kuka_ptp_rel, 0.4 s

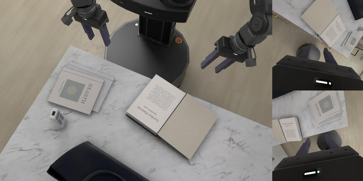R joints -44 23 -21 95 -2 66 30, 479 -9 237, 2 16 -99, -8 -98 -16, 61. L joints 55 -3 16 111 9 62 -25, 389 401 190, 21 -33 -92, 30 -88 38, 51. Torso joints 574. Camera 951 358 1122, -36 -16 -92, -42 91 0

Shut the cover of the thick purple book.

R: PTP_REL {A1 3.51, A2 5.23, A3 2.77, A4 2.05, A5 8.27, A6 -11.89, A7 -0.08}
L: PTP_REL {A1 6.15, A2 18.51, A3 -5.23, A4 -9.95, A5 17.76, A6 -2.77, A7 -8.58}
L: GRIP(30.0)
